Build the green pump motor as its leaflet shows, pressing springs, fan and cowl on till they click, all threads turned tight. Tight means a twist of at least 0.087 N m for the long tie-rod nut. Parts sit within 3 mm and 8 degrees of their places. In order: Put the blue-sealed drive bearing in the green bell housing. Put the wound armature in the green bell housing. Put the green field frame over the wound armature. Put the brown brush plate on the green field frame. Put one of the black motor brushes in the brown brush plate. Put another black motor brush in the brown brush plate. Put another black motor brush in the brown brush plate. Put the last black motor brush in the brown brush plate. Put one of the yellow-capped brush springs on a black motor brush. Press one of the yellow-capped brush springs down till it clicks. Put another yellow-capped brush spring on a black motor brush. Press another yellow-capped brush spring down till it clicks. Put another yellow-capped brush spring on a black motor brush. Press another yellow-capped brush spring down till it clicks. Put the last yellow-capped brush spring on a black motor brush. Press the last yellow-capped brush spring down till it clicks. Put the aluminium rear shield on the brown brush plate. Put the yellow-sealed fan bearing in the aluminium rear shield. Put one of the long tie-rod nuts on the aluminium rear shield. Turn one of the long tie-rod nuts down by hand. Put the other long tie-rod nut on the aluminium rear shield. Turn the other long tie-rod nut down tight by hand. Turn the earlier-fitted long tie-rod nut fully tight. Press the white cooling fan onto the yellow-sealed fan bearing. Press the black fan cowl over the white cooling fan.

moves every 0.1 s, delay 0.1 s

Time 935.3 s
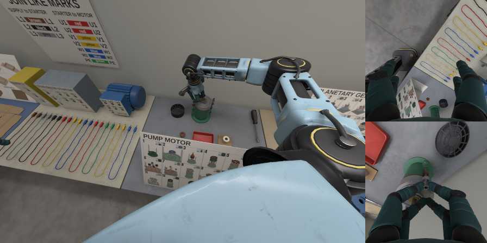C557 R520630374519597515442498582004t519490629i519510630m481505631r481495631e574560327 L376583271500600500457500590112t519566631i519434631m481434631r481566631e378542195 E474557

Ri502472482
Ri502472482
Ri502472482
Ri502472482
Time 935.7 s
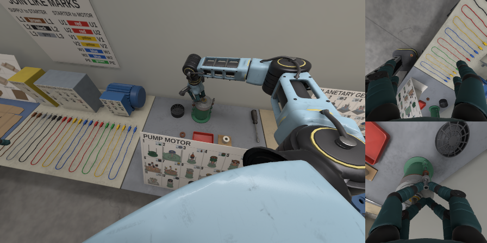C557 R520630374519597515442498582004t519490629i519510630m481505631r481495631e574560327 L376583271500600500457500590112t519566631i519434631m481434631r481566631e378542195 E474557

Ri502472482
Ri502472482
Rt500508496i501485492m500484491r500516491
Rt500499500i500499500m500501500r500501500
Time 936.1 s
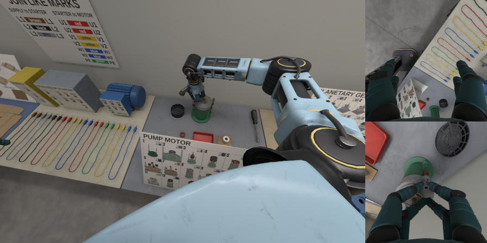C557 R520630374519597515442498582004t519490629i519510630m481505631r481495631e574560327 L376583271500600500457500590112t519566631i519434631m481434631r481566631e378542195 E474557

Rt500498500i500502500m500502500r500498500
Rt500497500i500504500m500504500r500496500
Rt500497500i500504500r500496500
Rt500497500m500503500
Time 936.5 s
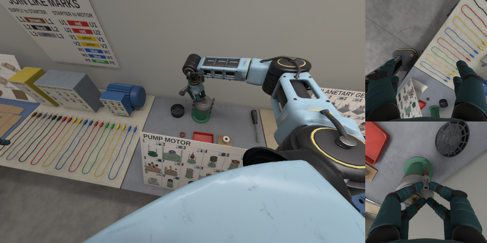C557 R520630374519597515442498582010t519487630i519513630m481508631r481492631e574560327 L376583271500600500457500590112t519566631i519434631m481434631r481566631e378542195 E474557

Rt500499501i500501500m500507500r500493500
Ri500501500m500507500r500493500
Rt500499501
R500499499499501499500
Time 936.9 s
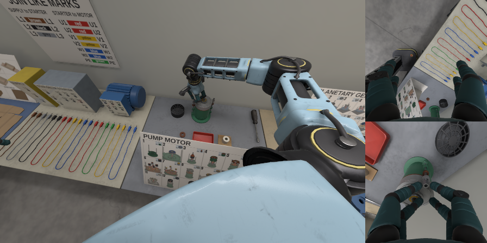C557 R520630374519597515442498582014t519485631i519515630m481515631r481485631e574560327 L376583271500600500457500590112t519566631i519434631m481434631r481566631e378542195 E474557

Ri500501501
hold
hold
hold
